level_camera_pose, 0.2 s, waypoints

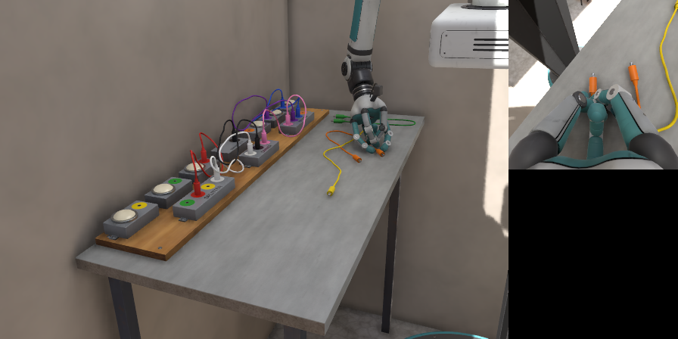R 310 456 1222, 11 72 -69, -67 57 48, 22, tips 0 20 115, -4 4 131, 9 13 147, 15 -15 90, -15 -5 146. Base. Camera 473, -2 38 92, 100 5 0
R577614556511572431433557548022t500500500i500500500m500500500r500500500l500500500 B500500500

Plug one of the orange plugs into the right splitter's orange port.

R578615556511572431433556548026t500506492i487501486r497498503
